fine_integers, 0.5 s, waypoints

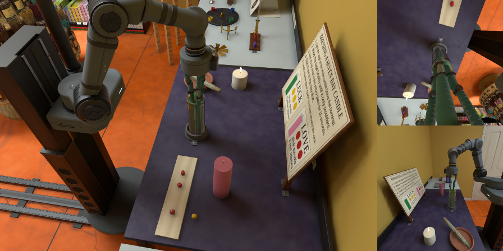R 482 60 221, 0 0 -100, -59 -81 0, 23. Base. Camera 615 -659 914, -15 64 -76, 98 18 -5
48190,5966,22103,-29845,9794,-35,2290,0,0,0

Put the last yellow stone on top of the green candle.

48278,5401,23700,-29842,9792,-200,2279,16,-3,-3
